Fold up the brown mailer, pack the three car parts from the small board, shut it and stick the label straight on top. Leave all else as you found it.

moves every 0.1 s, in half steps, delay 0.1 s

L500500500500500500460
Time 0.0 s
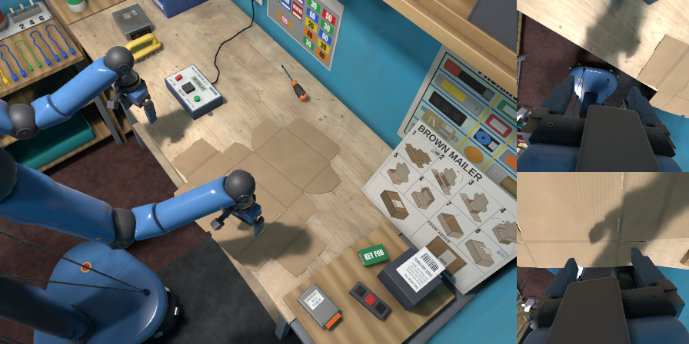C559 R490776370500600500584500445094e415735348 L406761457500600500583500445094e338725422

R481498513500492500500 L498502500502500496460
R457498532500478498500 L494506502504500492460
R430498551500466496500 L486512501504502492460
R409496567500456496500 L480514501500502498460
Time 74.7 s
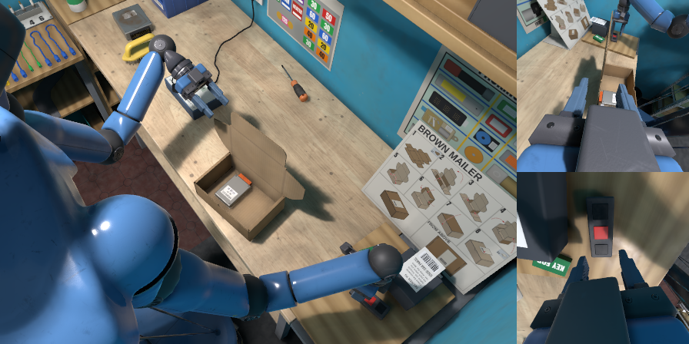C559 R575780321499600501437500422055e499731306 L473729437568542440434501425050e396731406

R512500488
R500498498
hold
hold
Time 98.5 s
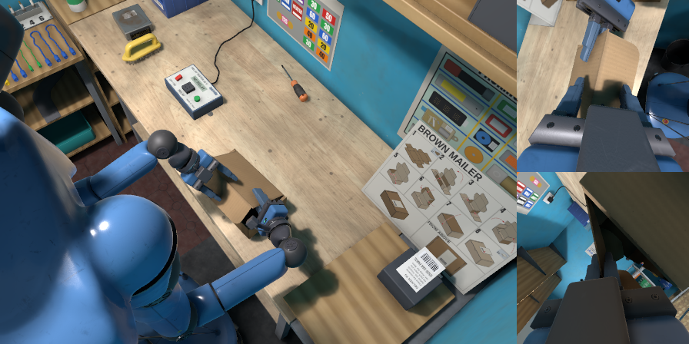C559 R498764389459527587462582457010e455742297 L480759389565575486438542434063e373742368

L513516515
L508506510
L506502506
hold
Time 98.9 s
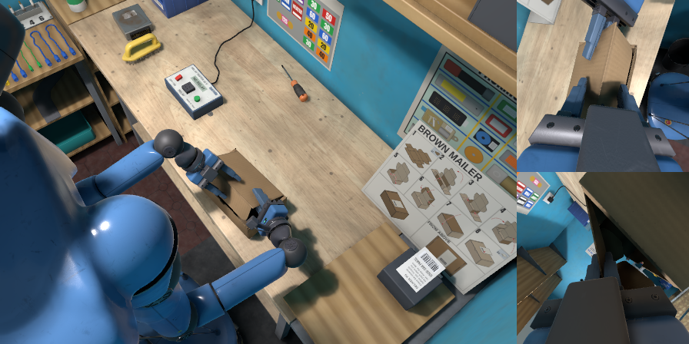C559 R498764389459527587461581457010e455742297 L482761391565575486438542434055e374742368

hold
hold
L504490508502510498484
L506482512502518498500
L508484512500512500500
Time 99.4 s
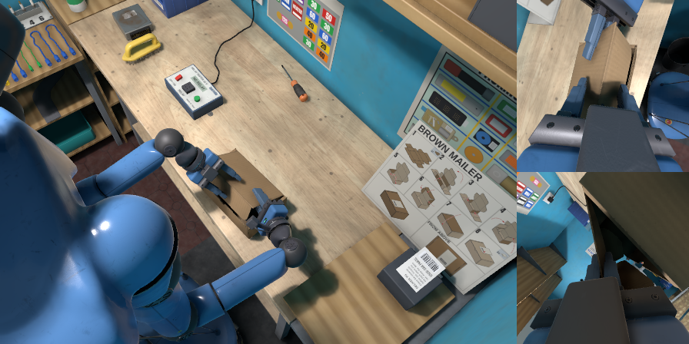C559 R499764390459526587460581457010e455742297 L482759392564575483435542437055e377742369

R496504496502496502500 L506494508500504500484
R494508494506496496500 L502502502
R492514492510496490500 L498508498502500498497
R490516492513496486500 L496512496
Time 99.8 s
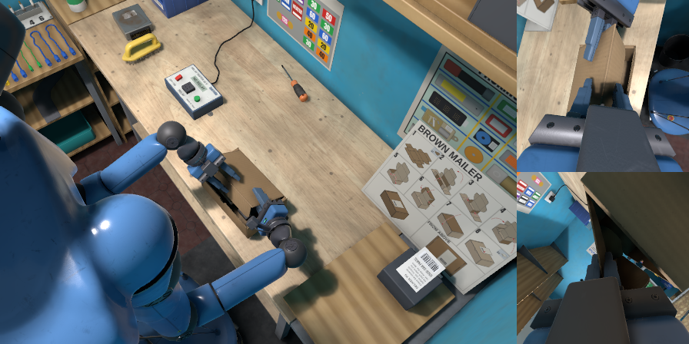C559 R498764389459524588462583460010e454742296 L482759392563575480432542440036e377742370

R492518492513498486500 L496512496
R492518492512498488500 L496512498
R492516494510498488500 L496514496500498498540
R494512494 L488516488
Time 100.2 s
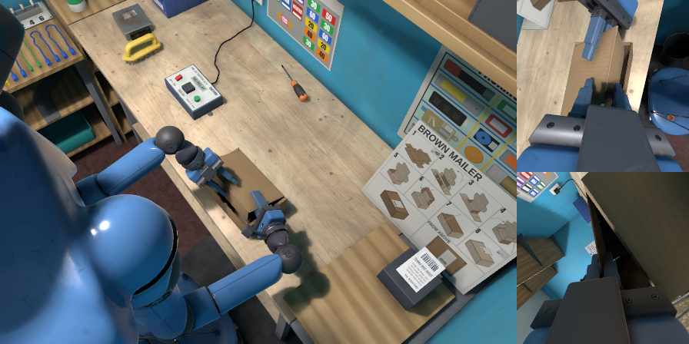C559 R497767388462520590472590468010e452741295 L480763391563575481432542440036e374742368

R496508496502496498512 L479516479500500498540
L477514479500502500540
L481514483498502502540
L488514490498500504540
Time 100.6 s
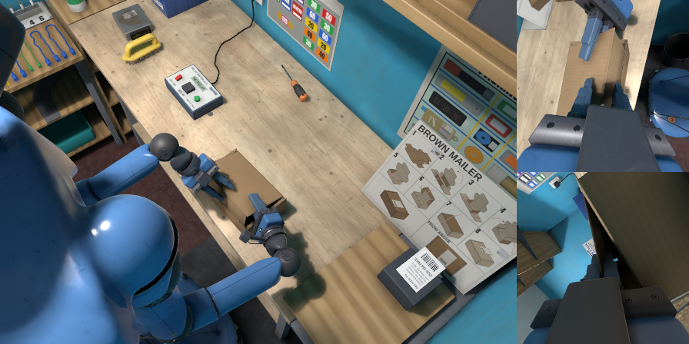C559 R496769387460519590475592470010e452741295 L477764388565574482433544440037e369741366

R506498498 L496508498498500504540
R513494474 L500502500498500502529
R524488447500502502507
R537482433
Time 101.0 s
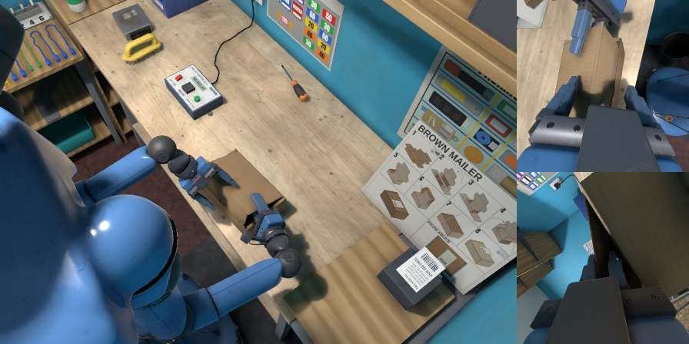C559 R498768385461519590474592469022e452741295 L476766387564574481433543440090e368741365

R549476436498500500500
R571468471494498496500
R594466510488496490497 L500504500
R597478516475492479500 L496518498
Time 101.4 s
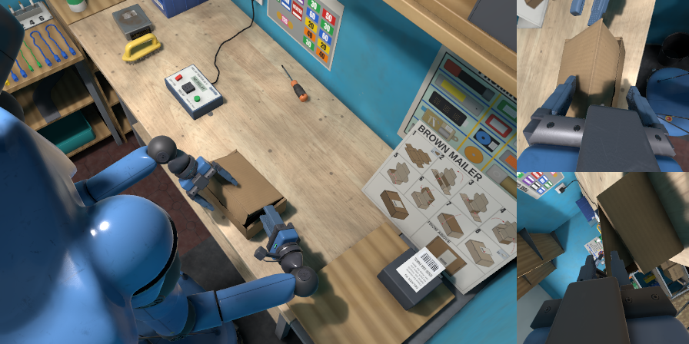C559 R512761374461522589476591467029e461742300 L476766387564574481433543439091e368741365

R594492506461490468500 L492532494
R586500495455488462500 L492538492
R580502491454488460500 L492538494
R580500489454488460500 L494538494
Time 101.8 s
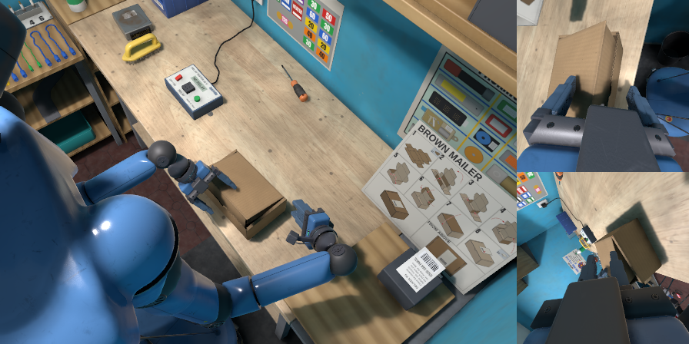C559 R532760375463556575501580441026e480738307 L475772386564574481433542440090e365741364

R581500487453488462500 L496536496
R583500487453488462500 L498528498
R585500487454488460500 L498520500
R585498485454488460500
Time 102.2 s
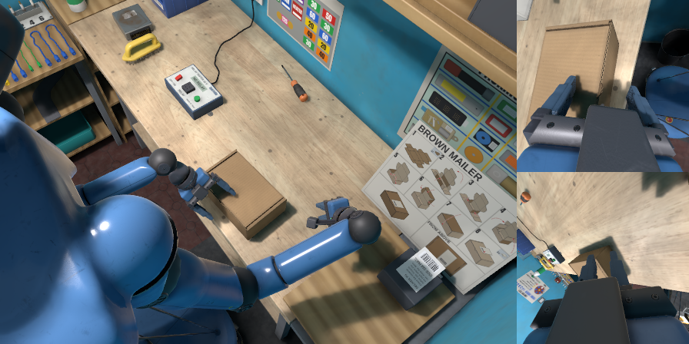C559 R547760373476583550525555420026e491734313 L474779385564574481433542440090e364741364

R583496485454488460500 L498502500
R585494487454488460500 L498476502
R585492487454488460500 L498446510498500504460
R585492485454488460500 L495440538498498510460
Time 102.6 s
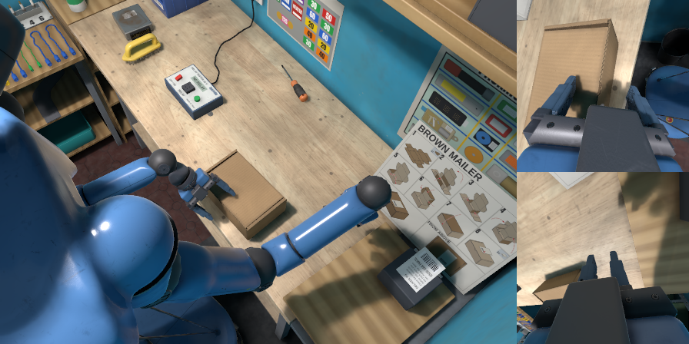C559 R569759369504599512545509411026e502726325 L474775385564575481432542439090e365741364

R585490485454488460500 L488452564495496518460
R587488485452488460500 L485462579493496522500
R587488487452488460500 L485470585495498524500
R586486489454486460500 L485472587495498524460
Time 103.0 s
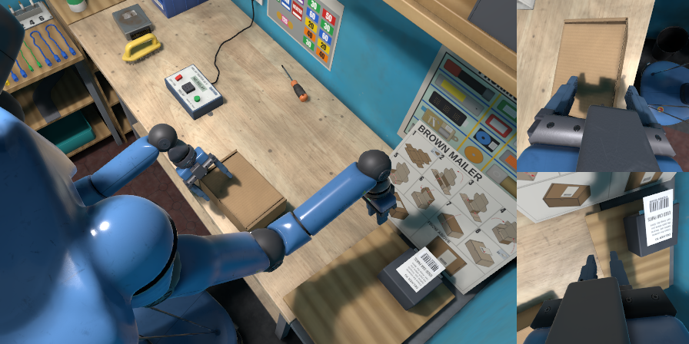C559 R588756366533592479549464420026e506719334 L471765399554581479429531437070e378742370

R585488487455486462500 L483474585495496522460
R585506479457488464500 L483474577495496520460
R581528469463490469500 L486478563495498518466
R559548464479492481500 L493486538498498512500
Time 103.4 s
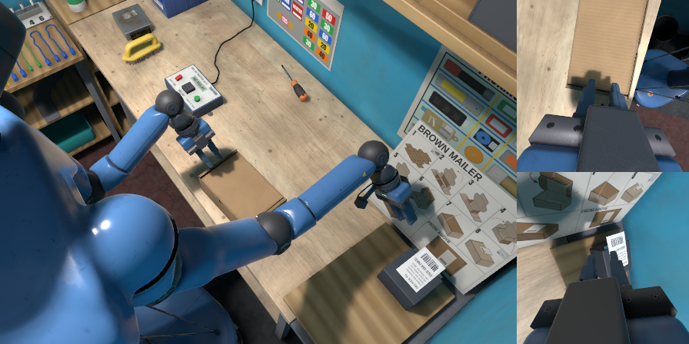C559 R607756362558568456540429443026e510713339 L467760417542588477427517434013e390740382

R535558465
R515542477
R502516490
hold
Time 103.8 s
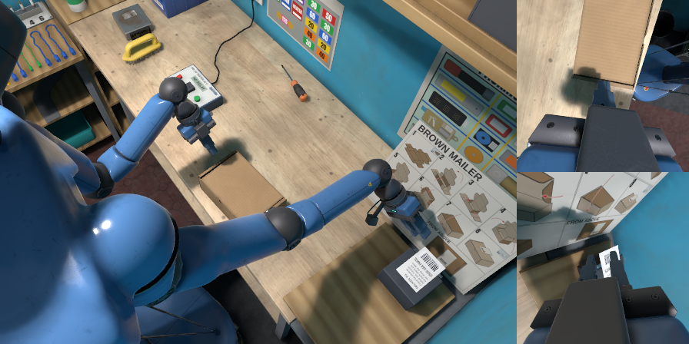C559 R614765357563562453538423448026e513710339 L467759420538589476427514433000e391739384

L498500502
hold
hold
R509520484
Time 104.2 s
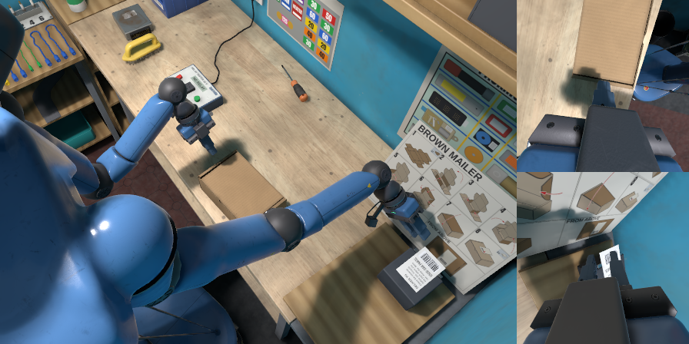C559 R614765357563563454538424448026e513711338 L466759420539589476427514433000e391739384

R515538471
R517532469
R517514475
R517502477
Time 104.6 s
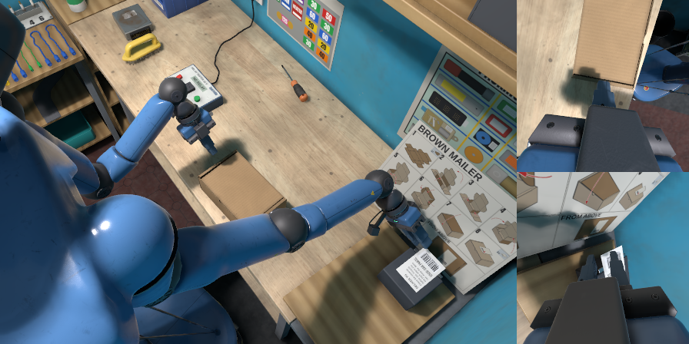C559 R617771351563563454538424448026e517708337 L467759420539589476427514433000e391739384

R515496479
R509496486
R506498490500500498474
hold
